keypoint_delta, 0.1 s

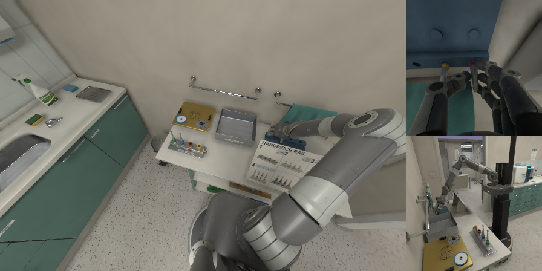R 534 821 603, 7 83 56, -95 -11 29, 14, tips 0 -19 176, 30 10 178, 0 18 178, -30 8 178. Base. Camera 904, 0 82 57, 100 0 0

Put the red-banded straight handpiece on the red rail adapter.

R500500500487498504513502496t500506498i500499499m500498500r500498499 B500500500
